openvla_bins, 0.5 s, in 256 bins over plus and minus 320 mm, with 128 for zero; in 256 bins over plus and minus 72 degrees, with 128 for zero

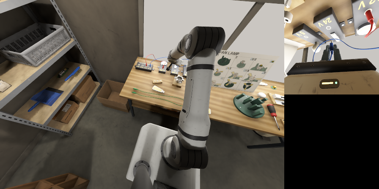R 319 -284 883, 43 -5 90, -78 -52 35, 11. Base. Camera 707, 0 -53 -85

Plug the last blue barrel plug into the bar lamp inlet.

128 136 134 128 128 128 0 128 128 128
